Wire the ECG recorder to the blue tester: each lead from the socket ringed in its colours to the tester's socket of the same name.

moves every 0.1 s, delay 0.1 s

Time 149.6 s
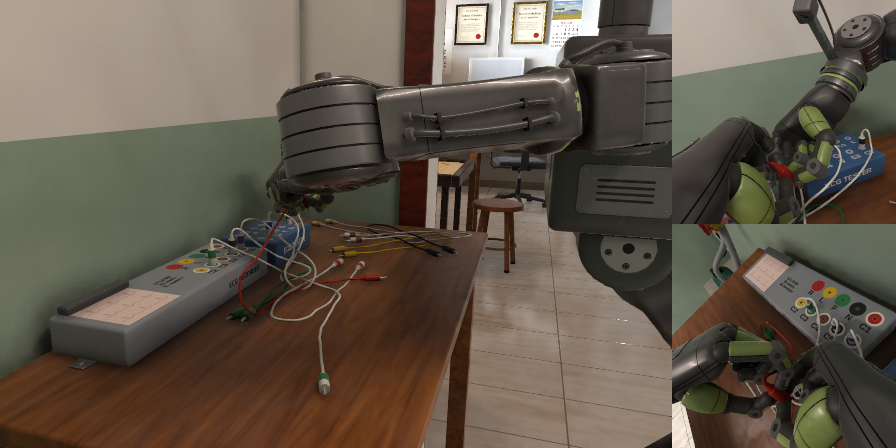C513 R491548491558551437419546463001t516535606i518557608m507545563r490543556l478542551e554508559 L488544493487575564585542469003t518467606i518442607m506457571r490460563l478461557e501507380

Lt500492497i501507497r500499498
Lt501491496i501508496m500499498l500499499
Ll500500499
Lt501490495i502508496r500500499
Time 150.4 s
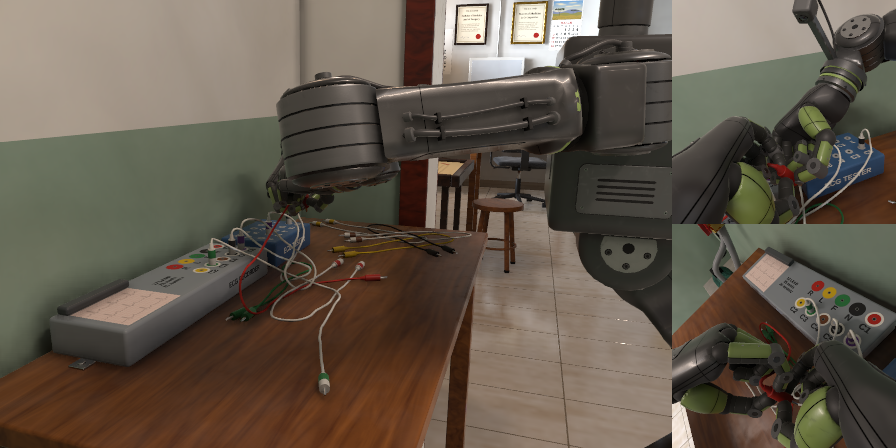C513 R491548491558551437419545463000t516536605i518557608m507545563r490543556l478542551e554508559 L488544493487575564585542469002t518466607i520443607m506456567r490459560l478460555e501507380

Lt501490494i501508496m500500501
Lt501496498i500501499m500500502r500501503l500500502
Lt500502500i499494501m500499504r500501505l500501504
Lt500504500i499493501m500499505r500500504
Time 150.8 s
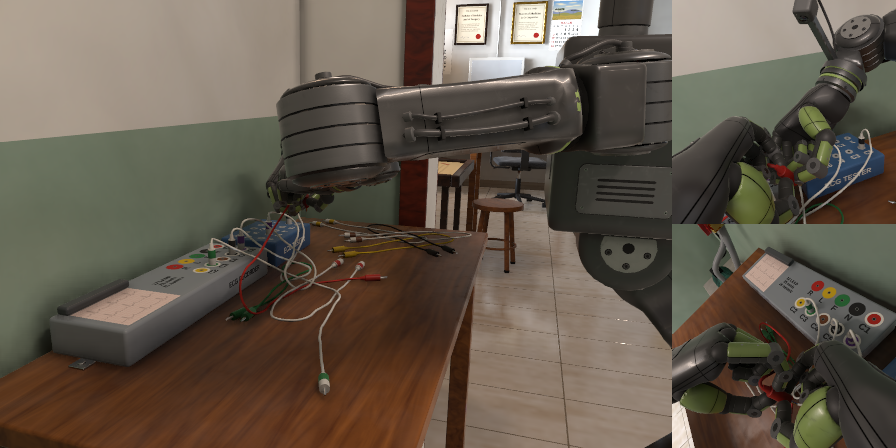C513 R491548491558551437419545463000t517536605i519557608m507545563r490543556l478542551e554508559 L488544493487575564585542469002t517466607i519442607m506456568r490459561l478460555e501507380

Lt500505501i499493501m500499505r500500502l501501503
Lt500503500i499496500m500500504r500500502
Lt500501500i500499500m500501504
Li500501500m500501503r500501501
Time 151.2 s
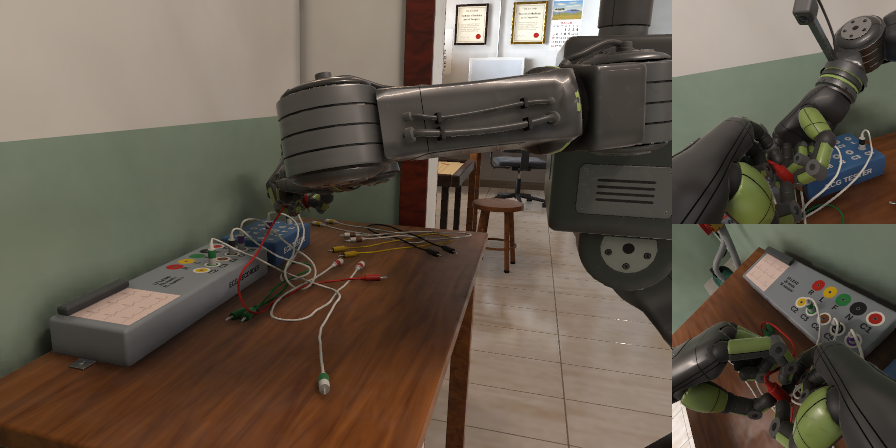C513 R491548491558551437419546463001t518535606i519557608m507545563r490543556l478542551e554508559 L488544493486575564585542469011t517471607i517435608m506455573r490459565l479461559e501507380

Lm500501503
Lt500499500
L502499501
L502499502
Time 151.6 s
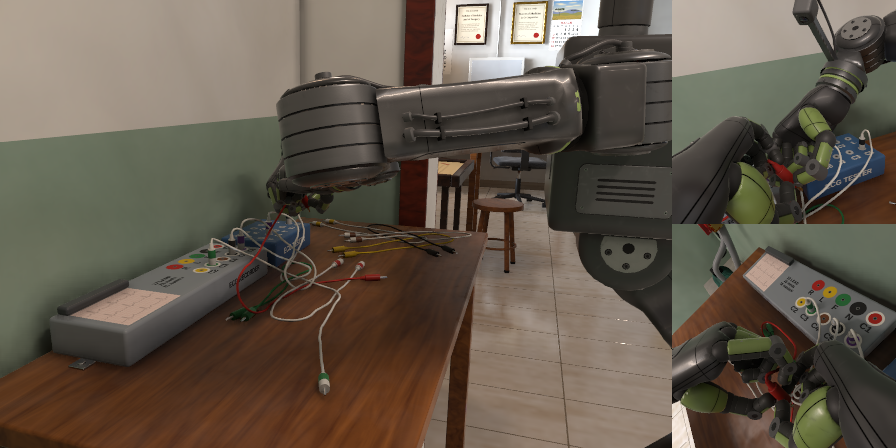C513 R491548491558551437419546463001t518535606i519557608m507545563r490543556l478542551e554508559 L488544493486575564585542469009t517470607i518436608m506457576r490460566l479461559e501507380

L502498502m499501500
hold
Lm499501499
Lt500498500i500503500m500500499
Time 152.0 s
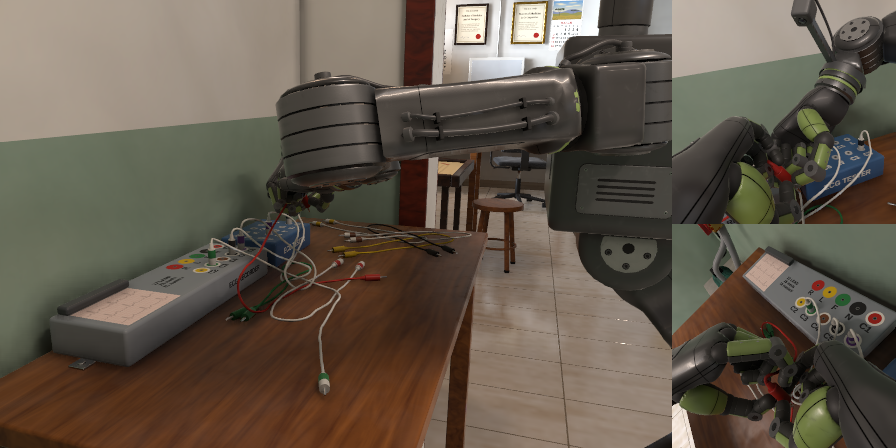C513 R491548491558551437419546463001t518535606i519557608m507545563r490543556l478542551e554508559 L489544494486575564585542469008t517470607i518436608m506457576r490460566l479461559e501507381

Lt500495500i500505500m500499498
Li500505500
Lt501501500i501505500m500499500
Lt500501499i500502499
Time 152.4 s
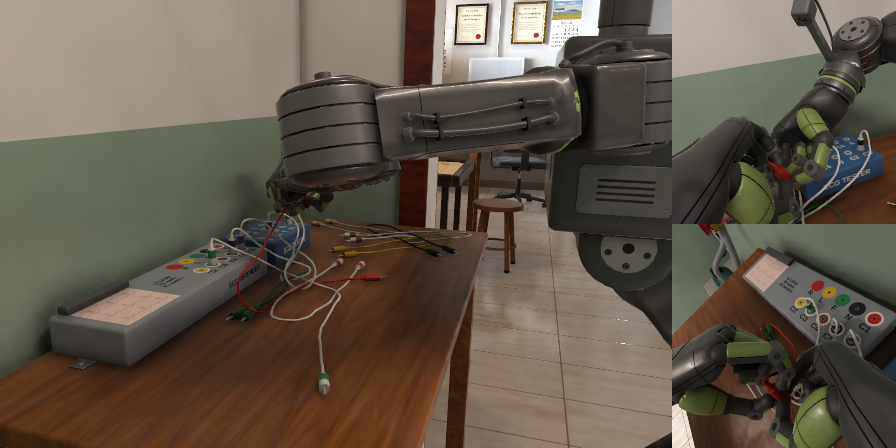C513 R491548491558551437419545463001t518535606i519557608m507545563r490543556l478542551e554508559 L489544494487575564585542469005t517468607i518440608m506457574r490460566l479461559e501507381

Lt501492496i501509495m500500499r500500499l500499499
Lt502484492i503515491m500500497r500500497l500500498
Lt503480489i504518488l501500497
Lt503480489i504517489m500500497r500500497l501500497
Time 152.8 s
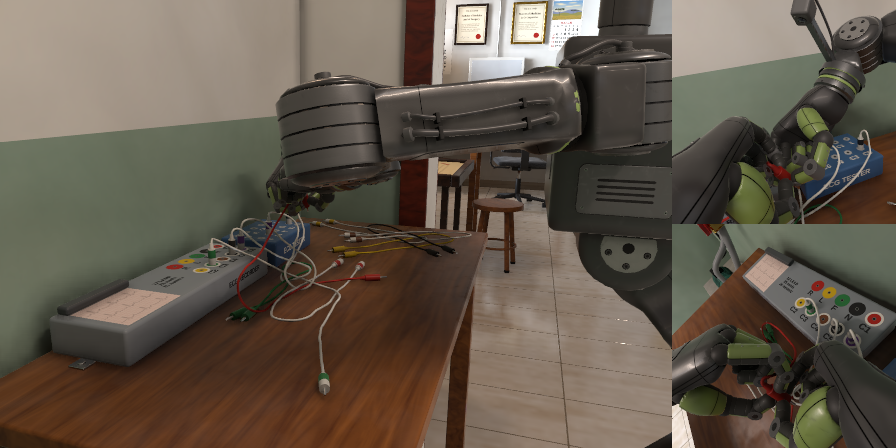C513 R491548491558551437419545463001t518535606i519557608m507545563r490543556l478542551e554508559 L489544494487575564585542469002t517467606i519443607m506457571r490460564l479461558e501507381

Lt503479488i504517489m500500497r500500497
Lm500500497l500500498
L500499500t503479487m500500497r500500497l500500498
Li504517489m500500497l500500498
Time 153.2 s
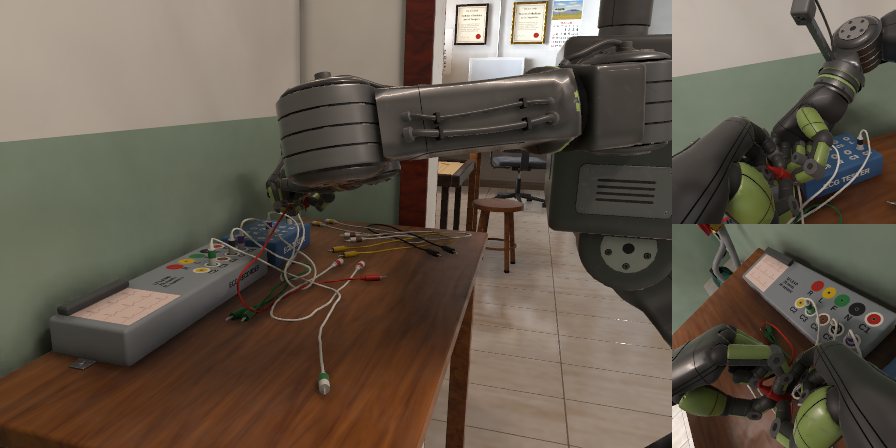C513 R491548491558551437419545463000t517536605i519557608m507545563r490543556l478542551e554508559 L489544494487575564585542469001t517467607i519444607m506457567r491460561l479461555e501507381

Lm500500497r500500497l500499498
hold
Lt503478486i504517489m500499498r499499498l500499498
hold
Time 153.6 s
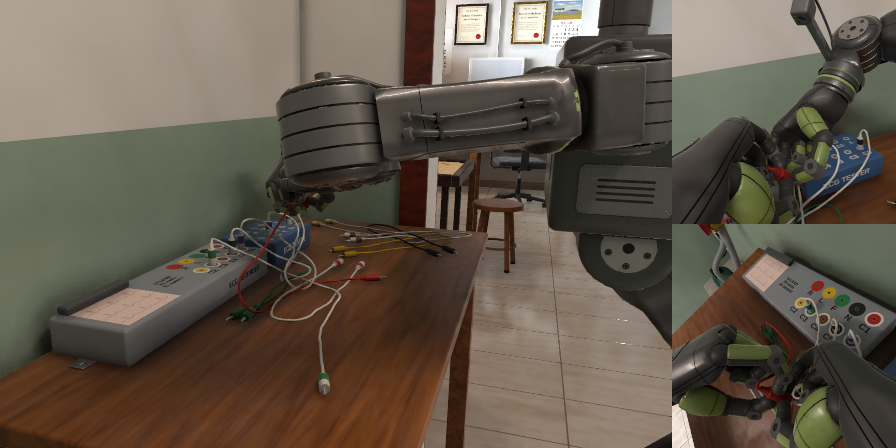C513 R491548491558551437419545463000t517536605i519557608m507545563r490543556l478542551e554508559 L489544493487575564585542469002t517467608i519444607m506456564r490460558l479460552e501507380

hold
Lm500499499r500498499l500499499
Rt502506498i501494497
Rt500501499i500498499
Rt500498500i500501500
Rt500496500i499503500
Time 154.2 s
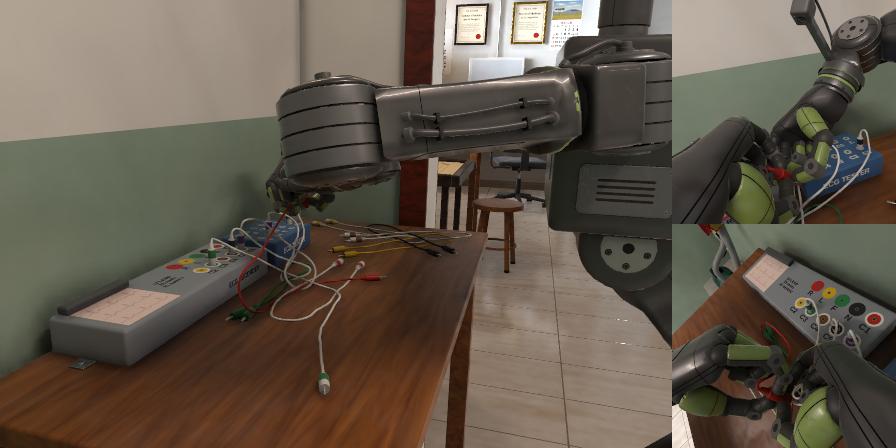C513 R491548491558551437419545463001t516535605i519557608m507545563r490543556l478542551e554508559 L489544494487575564585542469002t517467608i519444607m506455563r490458556l478459551e501507380

Rt500494501i499508500m500500501r500500501l500500501
Rt501492502i498510500m500499505r500499502
Rt502491503i499507500m500498507r500498506l501498505 Lt502483490i503514493m500500499r500499499l500499500
Rt501497500i499502500m500498508r500499504l500499503 Lt501487493i502510496m500500498l500499499
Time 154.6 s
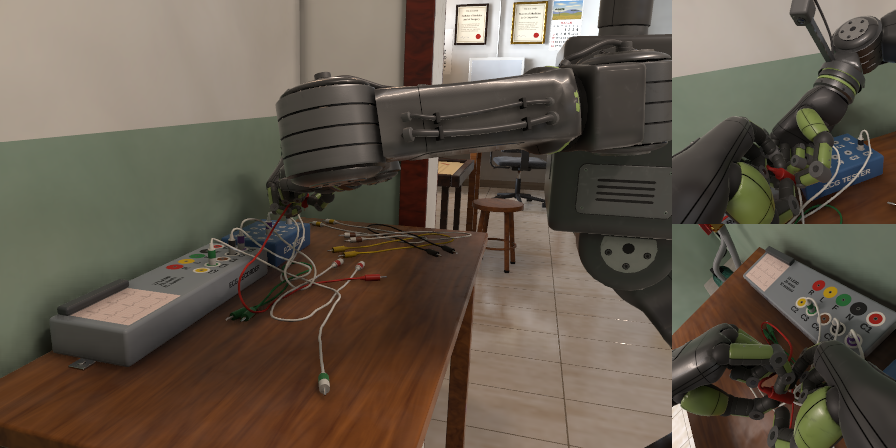C513 R491548491558551437419546463013t516527607i518566608m507544566r490542558l478541552e554508559 L489544494486575564585542469002t518467608i519444607m506455563r490458556l478459551e501507381

Rt501501499m500500506l501497504 L501499500t501489493i502508496m500500499
Ri500499500m500500504r500500502l501498503 Lt501488493i502509495
R501499501 Ll500500501
R499498503r500500502
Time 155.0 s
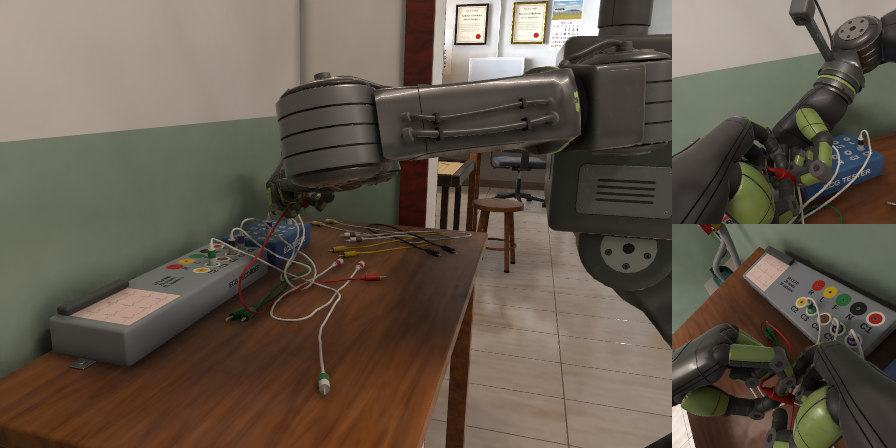C513 R491548491558551437419546463013t517527606i517567608m507543573r490541562l479538557e554508559 L489544494486575564585542469002t517467608i520445607m506455562r490457555l478458550e501507381

R497496506m499500501r500500502l500501501
R496493512501500501500r500500502
R498490520504501502500r500500502l500501501 L500499501499501500500
R508486529508502506500l500500501 L497498504497502501500
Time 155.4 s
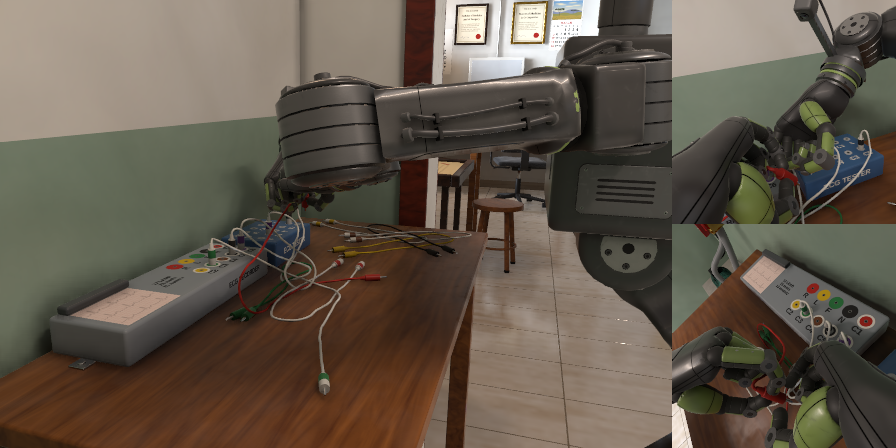C513 R489546495557553437419545464013t518527606i517567608m506543574r490541565l479539559e554507559 L489544494487575564585542469002t517467608i521445607m506454562r490457555l478458551e501507381

R521484534513503509500r500499501 L493495510493503501500
R535482537518504512500 L488492518488505502500
R545482537521505515500e557468538 L482491524483506503500t501486492i500511494e494461533
R552481538523506517500 L476490530479508503500t502487493i500510495e498449545
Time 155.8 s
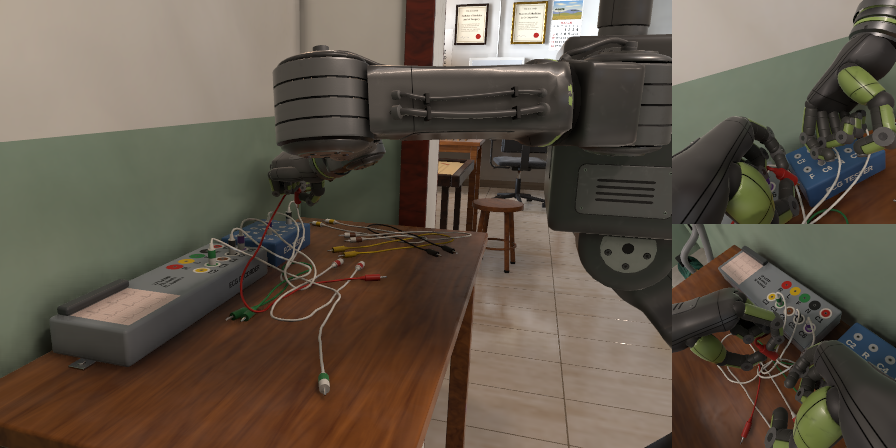C513 R499540510545573448411539478013t518527606i517567608m506543574r490540566l478539559e566499570 L484543499488583554582539458002t517467608i521445607m506454562r490457555l478458551e499501386

R555481537524506517500 L472488534476510504500t502485492i499511494e503449554
R555482537524506516500 L470490536476510504500t503483490i499513492e509457561
R552483535523506516500 L470495537477509504500t503481489i501515490
R548486531521505514500 L470503536480508504500t503479487i500516489
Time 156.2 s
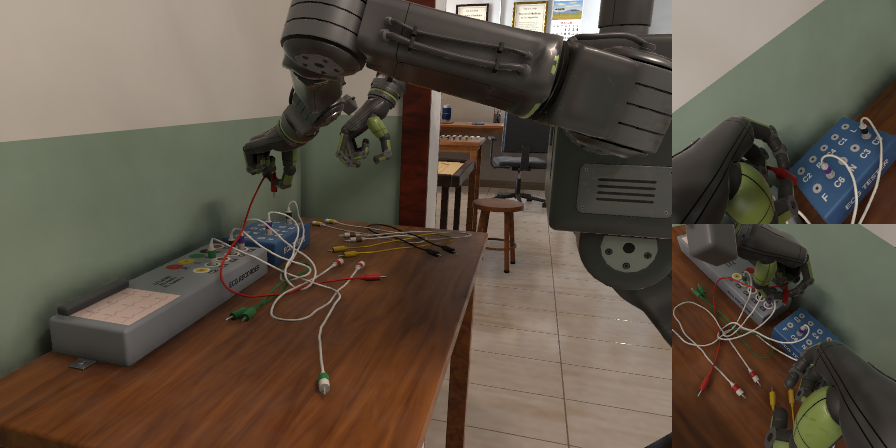C513 R521534528519595475402519497013t518527606i517567608m506543574r490540566l479539559e596489583 L472540513489596524573524436002t516466608i521445608m506454562r490457555l478458551e500480408

R541488526519504512500 L472508534482507503500t504477485i503519487
R529491519514503508500 L475514529485506503500e512530553
R518494511509502504500 L480518523488505502500e512541546
R508496504505501502500 L487523514492504501500e510539535
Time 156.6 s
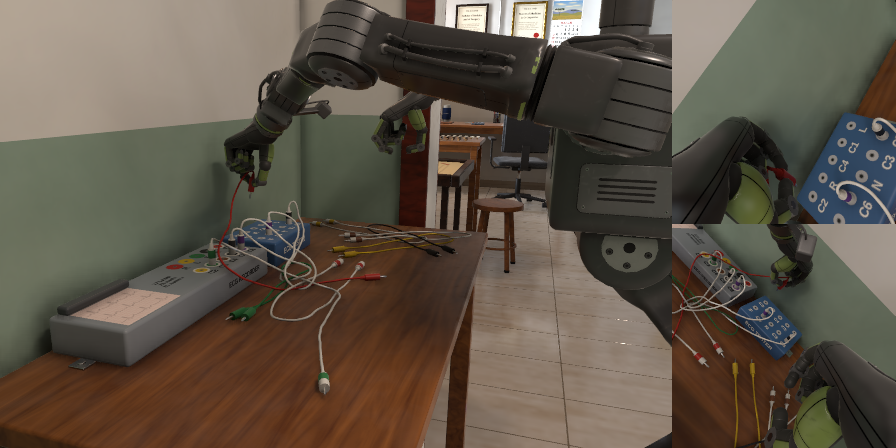C513 R535530540501600497400501506013t518527606i517567608m506543574r490540566l479539559e619493585 L460544527486599501565510425002t517467608i519444608m506455562r490457555l478458551e506484433

R503498500 L493525507495502501500e509531524
L497522502e505524511
R501499499 L500519499499500501500t503478487i504518488e501520504
L500513498t503483490i503514491e502515502
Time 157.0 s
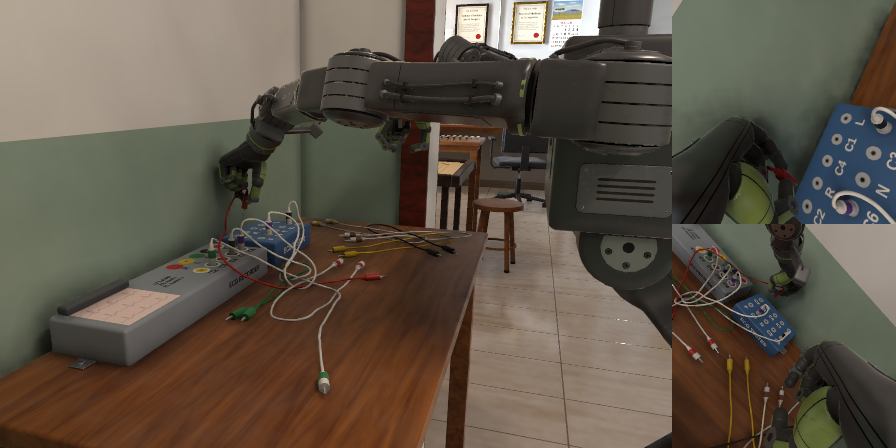C513 R537529541500600500400500507013t518527606i517567608m506543574r490540566l479539559e622493584 L457554531485599495563505422002t517467608i519444608m506455562r490457555l478458551e509497444

L501508498t502487493i502510494l501500499e501511502
L501503498l501500500
hold
hold
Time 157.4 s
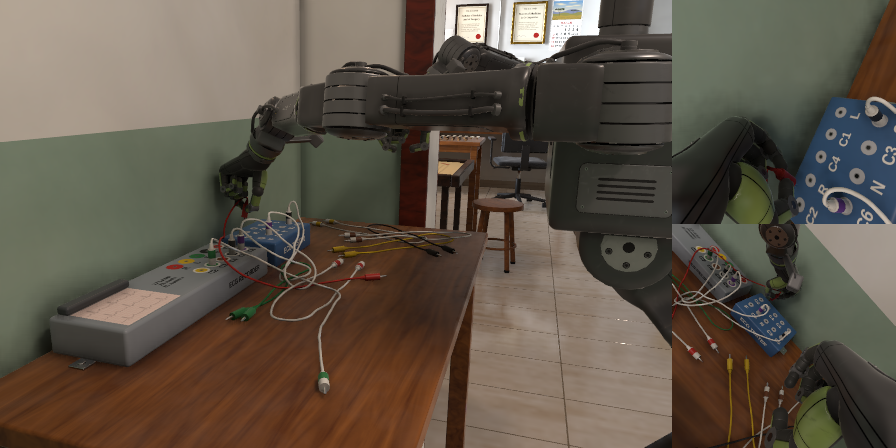C513 R537529541500600500400500507013t518527606i517567608m506543574r490540566l479539559e622493584 L457557530485599494563505422002t517467608i519444608m506455562r490457555l478458550e509502444

hold
hold
hold
R500498497 L501498498
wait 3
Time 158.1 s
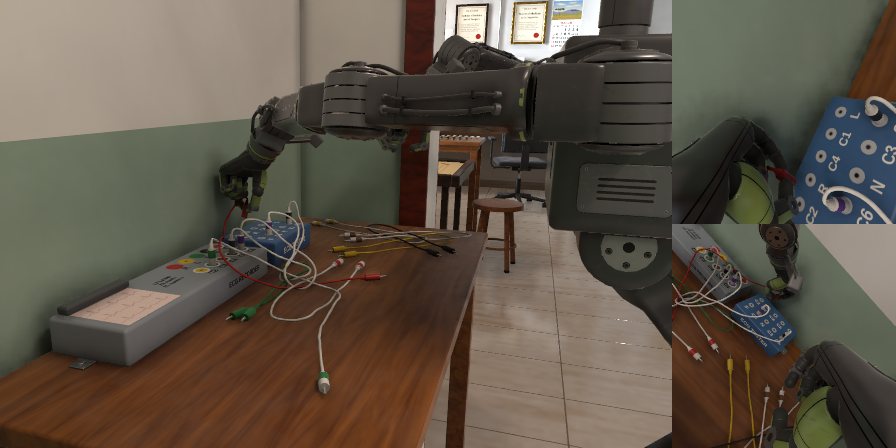C513 R536529541500600500400500507013t518527606i517567608m506543574r490540566l479539559e622493585 L457557530485599494563505422002t517467608i519444608m506455562r490457555l478458551e509502443

L501500499503500499500
L502502500507500498500
L502504500510500496500e493514489
L502505501511500495500
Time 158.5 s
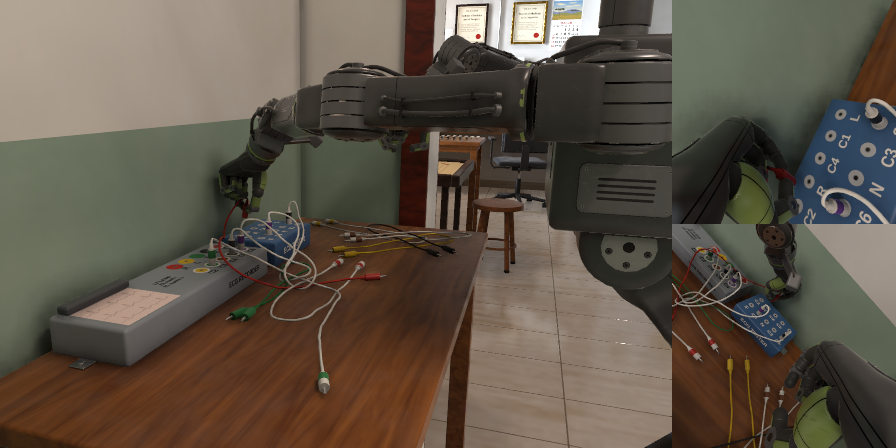C513 R536529541500600500400500507013t518527606i517567608m506543574r490540566l479539559e622493585 L457558531486599499563508423002t517467608i519444608m506455562r490457555l478458551e508502441

L502506500509500497500
L502505500506500498500
L502505500503500499500
L501504500
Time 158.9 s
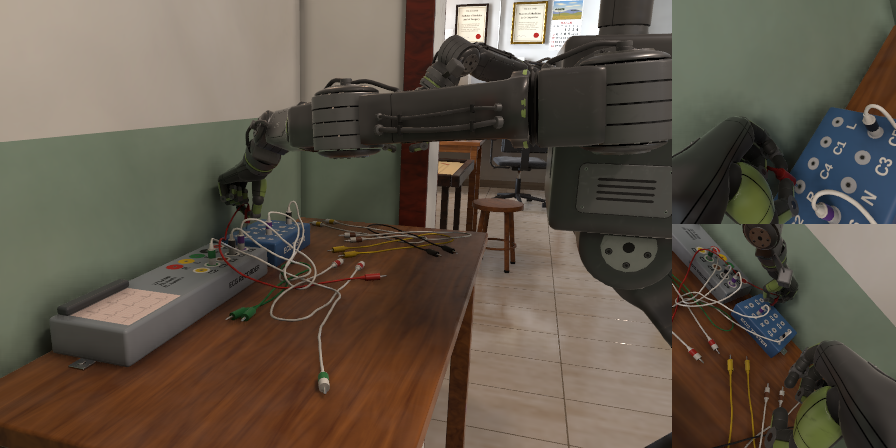C513 R536529541500600500400500507013t518527606i517567608m506543574r490540566l479539559e622493585 L458560532492599512564514424002t517467608i519444608m506455562r490457555l478458551e506508437

L500502499501500500500
L500500498
L500501497
L499501497
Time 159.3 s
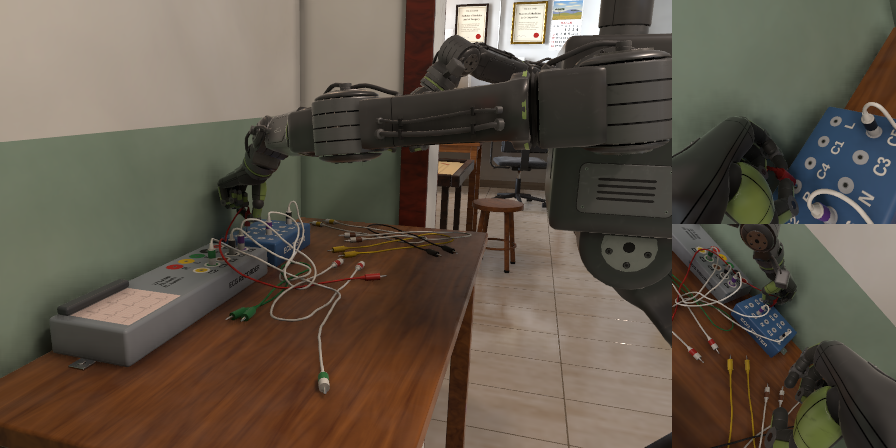C513 R536529541500600500400500507013t518527606i517567608m506543574r490540566l479539559e622493585 L458562532492599513564515424002t517467608i519444608m506455562r490457555l478458551e506509436

hold
L500500498
hold
Li502511494
